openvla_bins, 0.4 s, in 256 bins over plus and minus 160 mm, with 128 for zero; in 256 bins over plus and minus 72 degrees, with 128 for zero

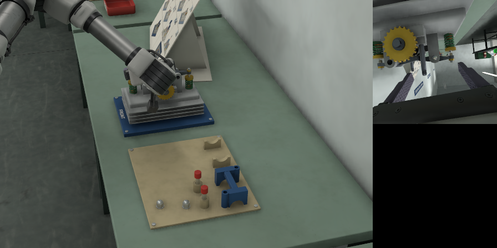R -105 -150 1495, -19 -20 96, -96 22 -14, 98. Base. Camera 1695, -1 -84 -55

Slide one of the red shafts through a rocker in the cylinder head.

146 142 85 96 145 112 135 128 128 128
